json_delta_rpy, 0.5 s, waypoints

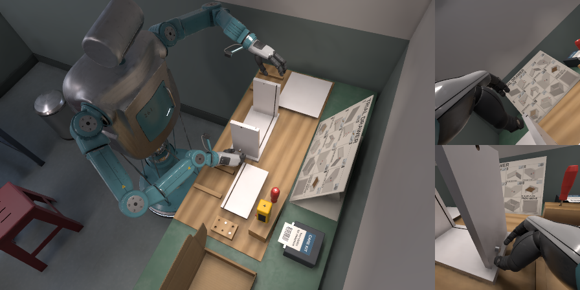R 479 41 60, 1 71 -70, 100 -1 0, 21, tips 17 20 124, 15 67 126, 7 43 74. L 519 305 305, 49 -9 -87, -85 15 -50, 66, tips 15 -6 125, 21 -87 125, 4 -87 125. Base. Camera 790 -505 1172, -32 42 -85, 89 45 -11

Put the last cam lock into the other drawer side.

{"right": {"position": {"x": 0.4, "y": -11.5, "z": 1.6}, "grip": 0.14, "thumb": {"thumb_x": -1.7, "thumb_y": 7.4, "thumb_z": 0.6}, "index": {"index_x": -0.4, "index_y": 0.4, "index_z": -0.1}, "middle": {"middle_x": 0.0, "middle_y": 0.1, "middle_z": 0.3}}, "left": {"position": {"x": 0.0, "y": -0.4, "z": -0.2}, "thumb": {"thumb_x": 0.2, "thumb_y": -0.4, "thumb_z": -0.8}, "index": {"index_x": -0.3, "index_y": -0.3, "index_z": 0.0}, "middle": {"middle_x": 0.0, "middle_y": 0.3, "middle_z": -0.5}}, "base": {"forward": 0.0, "left": -0.1, "turn_left": 0.0}}
